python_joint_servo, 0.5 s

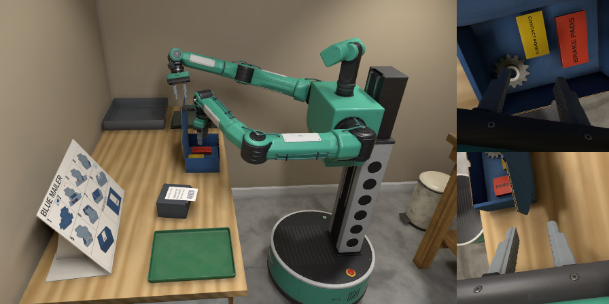R joints 97 29 -74 36 110 -108 -70, 763 -300 235, -12 50 -85, 99 -2 -15, 35. L joints 92 9 -82 73 90 -92 40, 659 -53 130, 5 -11 -99, -42 -90 8, 52. Torso joints 506. Base. Camera 663 1304 880, -8 -85 -52, -100 8 2
right.servo_j([1.694, 0.504, -1.290, 0.636, 1.927, -1.876, -1.228])
right.gripper.move(0.035)
left.servo_j([1.609, 0.154, -1.430, 1.277, 1.566, -1.599, 0.695])
left.gripper.move(0.052)
torso.move(0.506)
base.move(0.000, 0.000, 0.000)

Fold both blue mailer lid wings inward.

right.servo_j([1.683, 0.512, -1.290, 0.649, 1.928, -1.867, -1.229])
left.servo_j([1.538, 0.492, -1.274, 1.492, 1.664, -1.594, -0.029])
left.gripper.move(0.045)
torso.move(0.514)
base.move(0.000, 0.000, -0.001)
